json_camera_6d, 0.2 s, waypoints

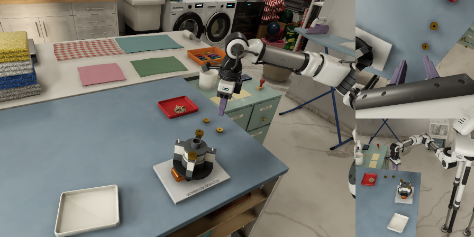R 157 -35 811, -7 80 59, 32 -54 78, 40. Base. Camera 582, 7 -80 -60
{"arm": {"position": [0.157, -0.035, 0.811], "rotation": [-0.945, -0.243, 0.218, 0.319, -0.541, 0.778], "gripper": 0.040}, "base": [0.000, 0.000, 0.000]}

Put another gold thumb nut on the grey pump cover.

{"arm": {"position": [0.169, -0.018, 0.859], "rotation": [-0.995, -0.015, -0.095, -0.067, -0.594, 0.802], "gripper": 0.040}, "base": [0.000, 0.000, 0.000]}
